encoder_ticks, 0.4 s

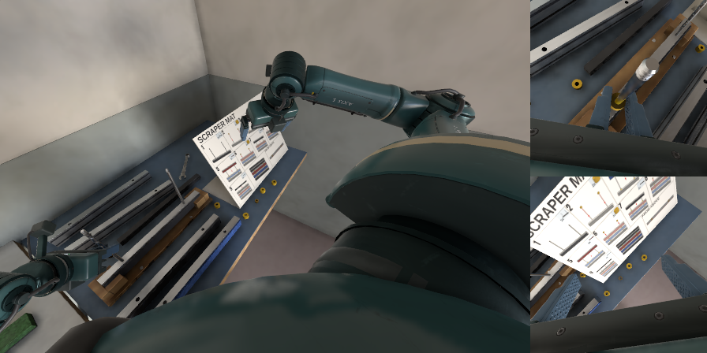R joints 56 77 -45 126 -117 88 61, 449 -364 308, 51 -15 -85, -30 -96 0, 110. L joints 31 37 -46 105 -137 58 7, 517 107 122, 51 -43 -74, -65 -76 0, 19. Torso joints 435. Base. Camera 89 -54 605, 53 -46 -71, -66 -75 0
2684,2924,1531,3480,712,3046,2737,110,2404,2467,1524,3245,490,2709,2129,19,435,0,0,2048

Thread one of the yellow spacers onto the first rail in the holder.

2684,2924,1530,3479,711,3046,2737,110,2364,2450,1506,3178,464,2629,2097,14,436,0,0,2048
